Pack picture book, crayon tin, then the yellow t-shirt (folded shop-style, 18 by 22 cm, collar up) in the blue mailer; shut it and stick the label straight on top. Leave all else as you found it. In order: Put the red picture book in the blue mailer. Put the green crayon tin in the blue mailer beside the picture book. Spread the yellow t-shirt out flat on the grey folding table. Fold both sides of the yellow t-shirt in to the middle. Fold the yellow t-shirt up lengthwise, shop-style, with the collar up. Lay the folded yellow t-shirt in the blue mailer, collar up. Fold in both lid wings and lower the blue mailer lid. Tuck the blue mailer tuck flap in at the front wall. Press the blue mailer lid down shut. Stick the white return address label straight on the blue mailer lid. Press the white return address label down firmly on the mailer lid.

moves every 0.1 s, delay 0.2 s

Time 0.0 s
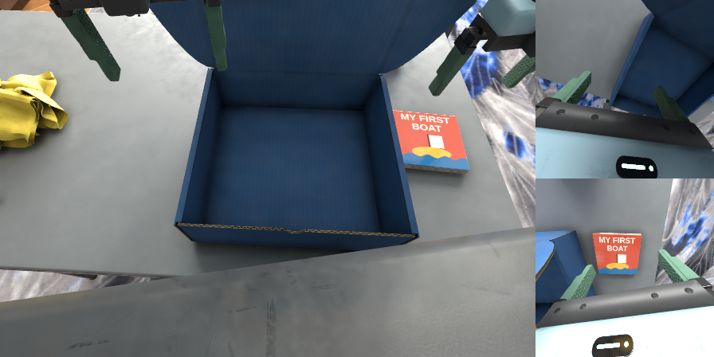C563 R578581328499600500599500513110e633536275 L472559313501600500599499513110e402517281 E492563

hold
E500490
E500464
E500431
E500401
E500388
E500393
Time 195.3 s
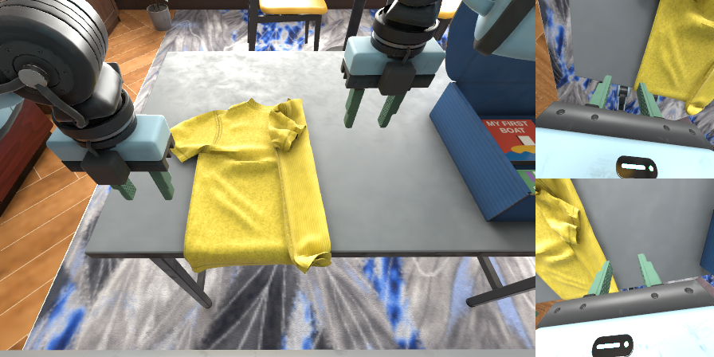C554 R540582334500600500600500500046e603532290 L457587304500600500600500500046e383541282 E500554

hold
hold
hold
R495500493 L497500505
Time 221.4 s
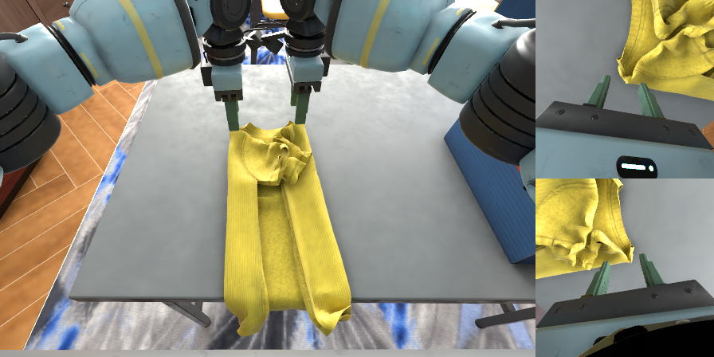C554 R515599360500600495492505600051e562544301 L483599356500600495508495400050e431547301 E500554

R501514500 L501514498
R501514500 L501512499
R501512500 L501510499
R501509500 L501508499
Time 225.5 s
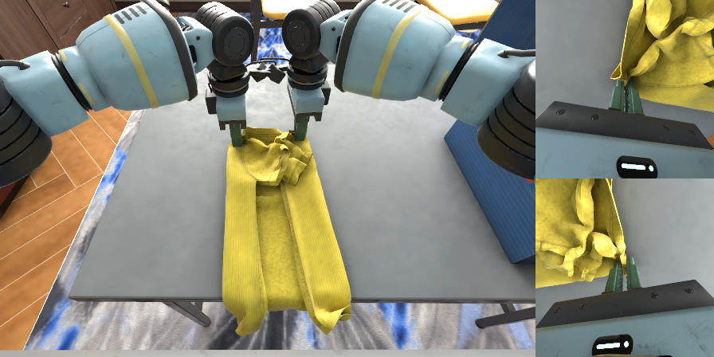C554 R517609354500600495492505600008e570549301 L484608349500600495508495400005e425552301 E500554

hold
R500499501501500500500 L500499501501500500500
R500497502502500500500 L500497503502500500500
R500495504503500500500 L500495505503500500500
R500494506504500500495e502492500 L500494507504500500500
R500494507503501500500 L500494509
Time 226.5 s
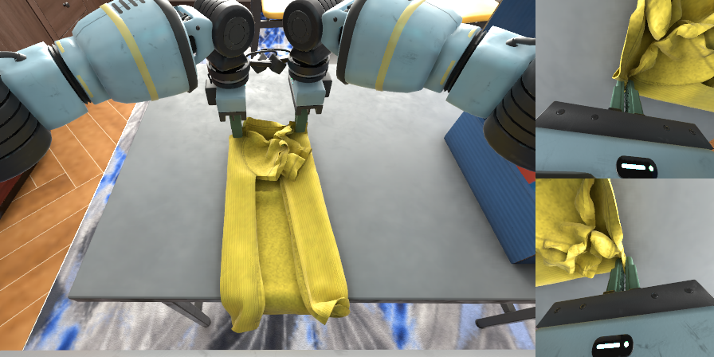C554 R517606357500600500493500600005e570546301 L484604353500600500507500400005e426550301 E500554

R501499505 L501499505
L500500503
L500500502500501500500
hold
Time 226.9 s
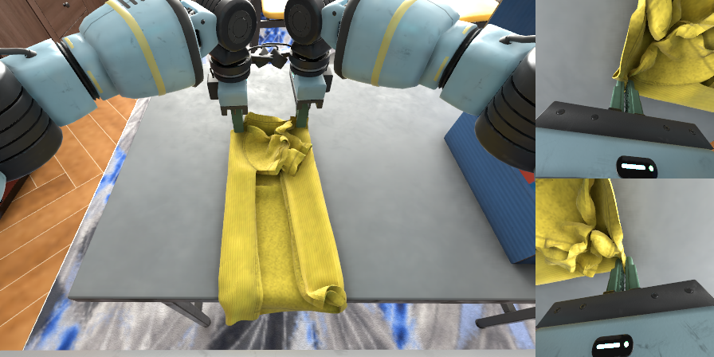C554 R517605360500600500494500600005e567546301 L485604356500600500507500400005e429550301 E500554

hold
hold
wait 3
R500496499502500500500 L500496499502500500500
R500491499503500500500 L500491499503500500500
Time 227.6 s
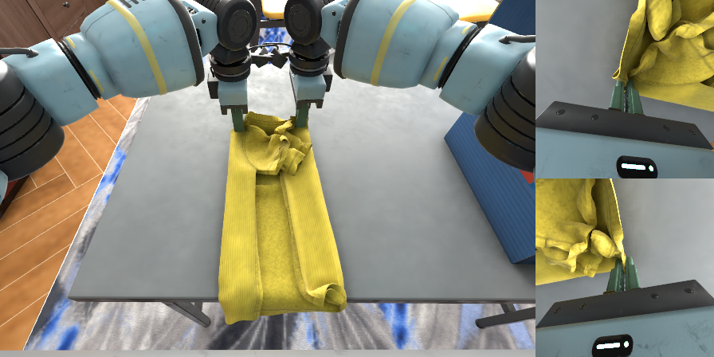C554 R517605360500600500494500600005e567546301 L485604356500600500506500400005e430550301 E500554

R501486497505500500500 L500487498505500500500
R501484496506500500500 L500485496507500500500
R501484494507500500500 L501485495508500500500e485489498
R500485493508500500500 L500486494508500500500
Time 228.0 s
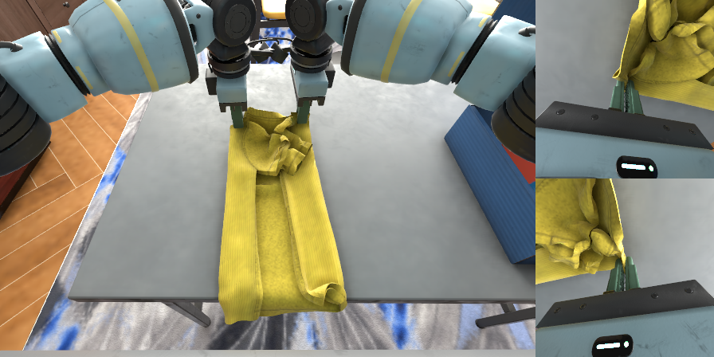C554 R518601359500600506494494600005e571544301 L485600355500600506506506400005e427548301 E500554

R500487491509500500500 L500488491508500500500
R501490488509500500500 L501490489508500500500
R501491486509500500500 L501490487508500500500
R501492485508500500500 L501491486508500500500
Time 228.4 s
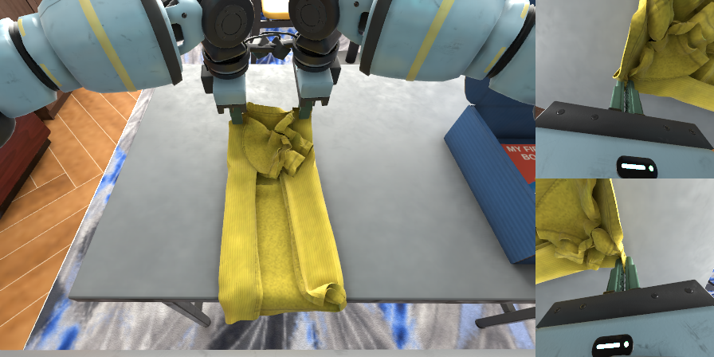C554 R518595355500598518494482598005e578540299 L485594352500598519506518402005e421544300 E500554

R501494484507500500500e513491496 L500494486508500500500
R501496485507500500500 L500496486507500500500
R501497488505500500500 L501498488505500500500
R501499491503500500500 L500499492503500500500
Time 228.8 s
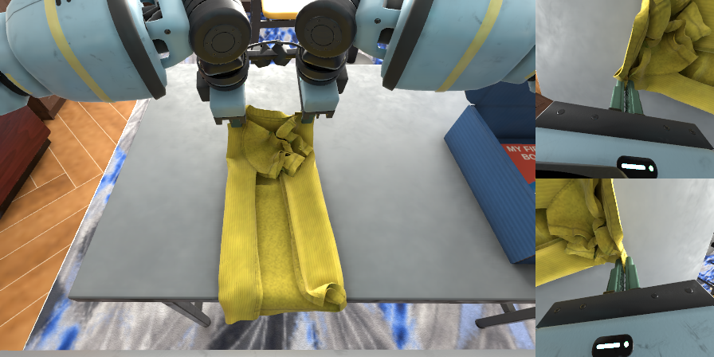C554 R518592349500596528494472596005e586537297 L485591347500596529506529405005e415543299 E500554

R500500496 L500500496
L500500499
hold
R500500500501500500500
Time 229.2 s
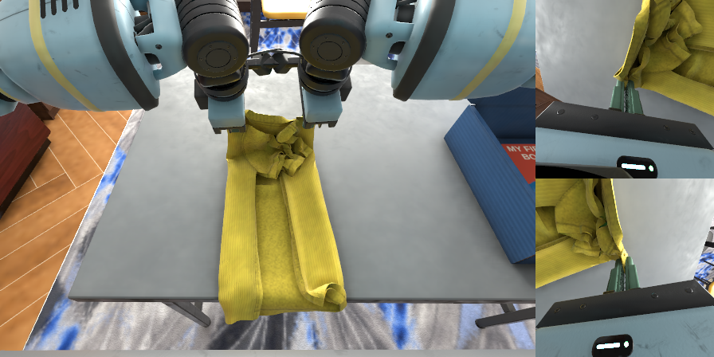C554 R518591345500594534494466594005e589536296 L485590343501594534506534406005e412542298 E500554

hold
hold
B499500500
B491500500
B476499499
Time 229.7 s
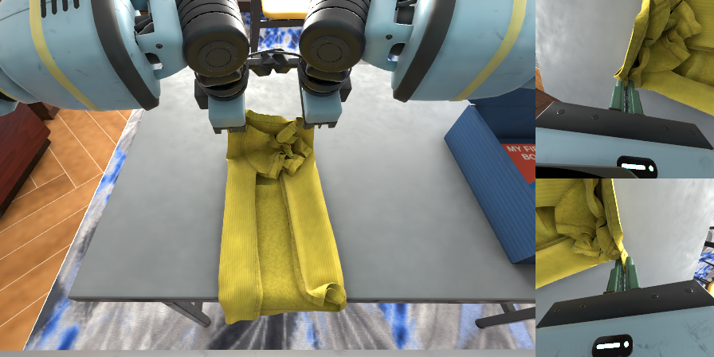C554 R518591345500594534494466594005e589536296 L485590343501594534506534406005e412542298 E500554

B461498498
B450497498
B446497498
B450497498
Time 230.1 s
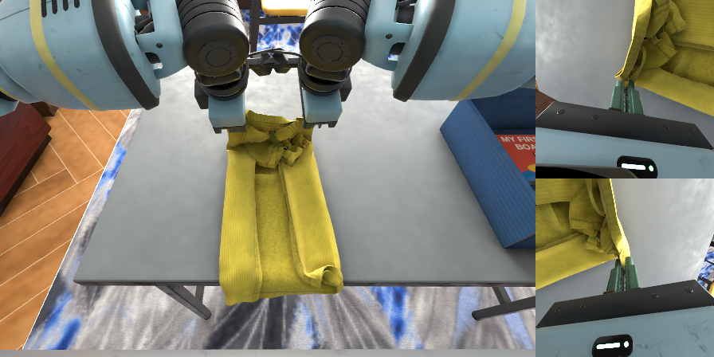C555 R518592345500594534494466594005e589536292 L485591343501594533506533406005e413542294 E500554

B460498499
B475498499
B490499499
hold
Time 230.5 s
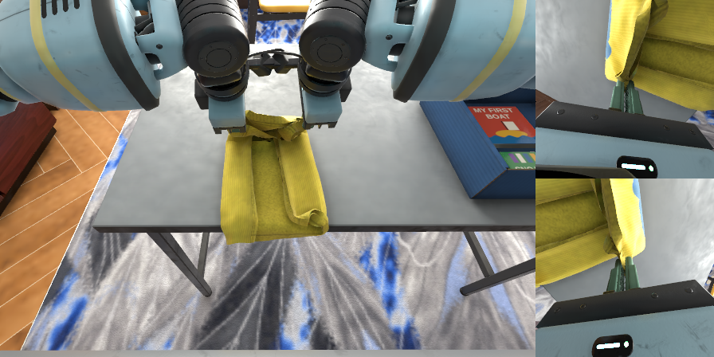C554 R518591346500594535494465594005e589536297 L485590343500594534506534406005e412543299 E500554

hold
hold
hold
hold
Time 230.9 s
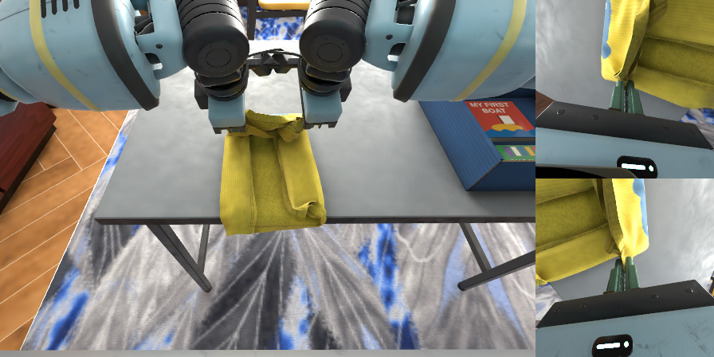C555 R518592345500594534494466594005e589536296 L485590343501594534506534406005e412542297 E500554

hold
hold
R500502500502500500500 L500502500501500500500
R500504500503500500500 L500504501503500500500
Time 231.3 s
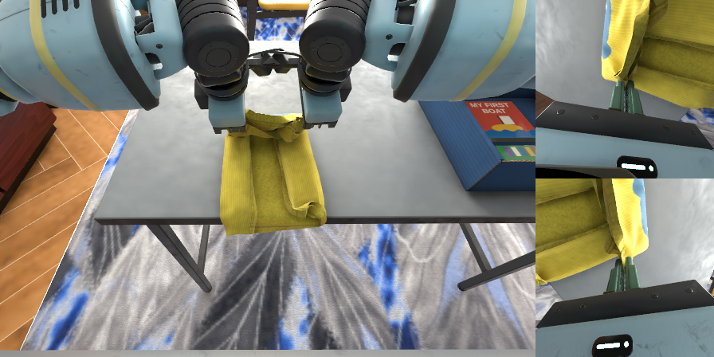C554 R518591345500594534494466594005e589536296 L485590343501594534506534406005e412542298 E500554

R500507500505500500500 L500507502505499500500
R500508501506500500500 L500509502506499500500
R501508501506500500500 L500509502507500500500
R501508501506499500500 L500507502506500500500
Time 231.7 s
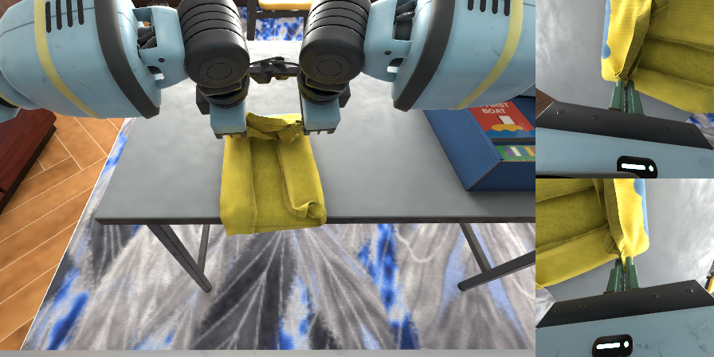C554 R518594345500592539494461592005e590537296 L485593344500592539507539408005e412543298 E500554

R500506500505499500500 L500505502505499500500
R500503500503500500500 L500504501
R500502500 L500503501502500500500
R500501500501500500500
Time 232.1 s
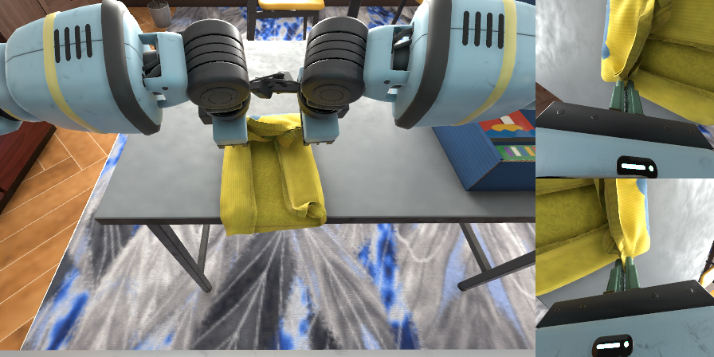C554 R518596345500589546493454588005e591539296 L486595345500589546507546411005e411545298 E500554

L500500500
hold
hold
hold
R500500501
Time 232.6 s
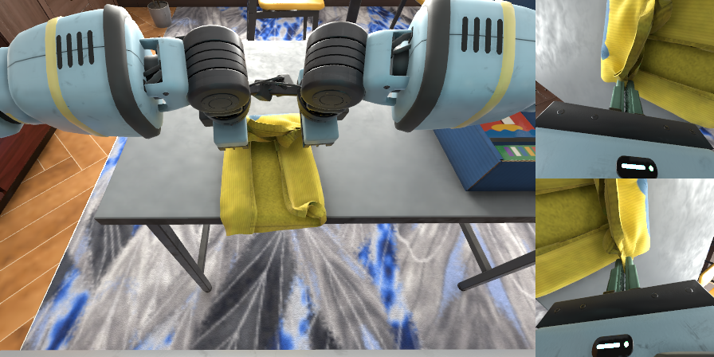C554 R518597345500588547493453588005e591539296 L486596345500588547507547412005e411546298 E500554

hold
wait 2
B497500500
B485500500
B470499500
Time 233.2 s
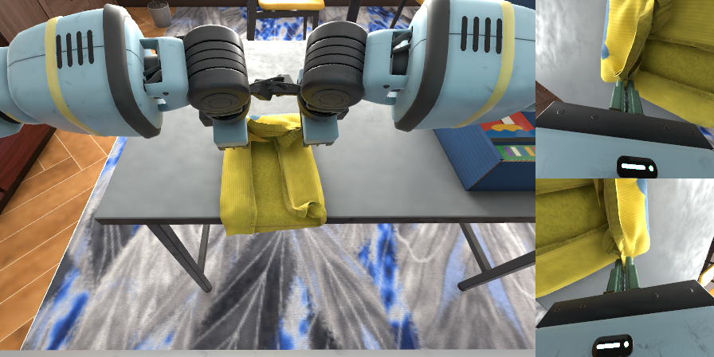C554 R518597346500588547493453588005e591539296 L486596345500588547507547412005e411546298 E500554

B456498501
B447498501
B445499501
B449499501
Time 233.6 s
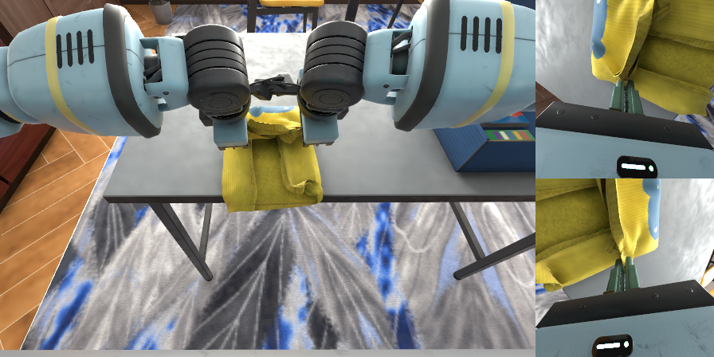C555 R518597346500588547493453588005e591539295 L486596345500588547507547412005e411546297 E500554

R500500501 B457499500
B470499500
B487499500
hold
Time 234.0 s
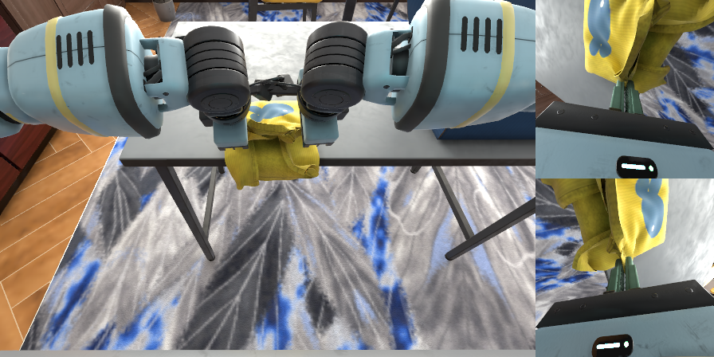C554 R518597346500588547493453588005e591539296 L486596345500588547507547412005e411546298 E500554

hold
hold
hold
hold
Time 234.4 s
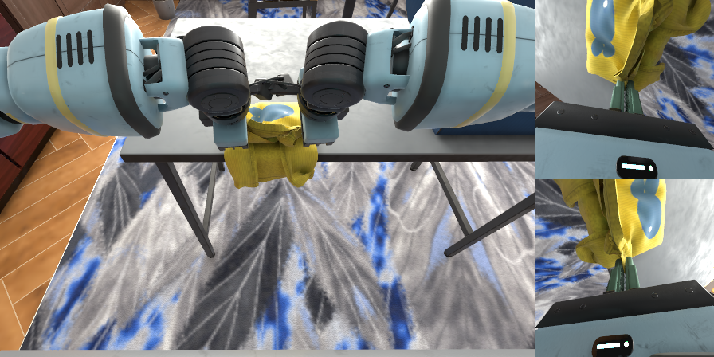C555 R518597345500588547493453588005e591539295 L485596345500588547507547412005e411546297 E500554

hold
hold
hold
E500497
